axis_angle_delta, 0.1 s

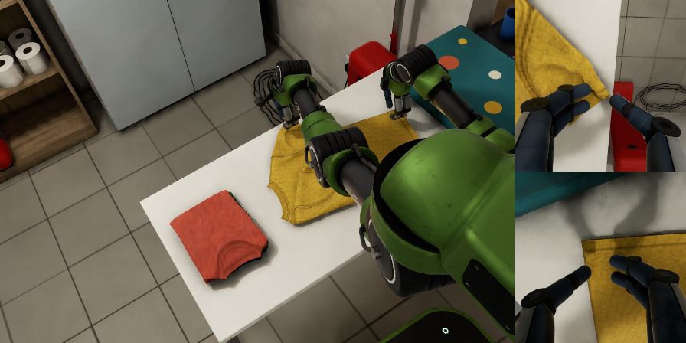R 611 -228 40, 0 0 -100, -98 21 0, 23, tips 0 -20 145, 12 20 146, -12 20 146. L 764 34 39, 0 0 -100, 100 -5 0, 23, tips 0 20 144, 12 -20 146, -12 -20 146. Base. Camera -92 488 1136, 55 -22 -81, -51 -85 -12

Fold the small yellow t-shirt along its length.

right position: 0.1 0.0 -1.1; rotation: -0.12 -0.99 0.05 0.1; gripper: 1.4; thumb: 0.0 0.6 -0.2; index: 0.0 -0.5 -0.1; middle: 0.0 -0.5 -0.1
left position: -0.4 -0.3 -1.1; rotation: 0.63 -0.51 -0.58 0.1; gripper: 1.1; thumb: 0.0 -0.9 -0.3; index: 0.0 0.7 -0.2; middle: 0.0 0.7 -0.2
base: 0.0 0.0 0.0
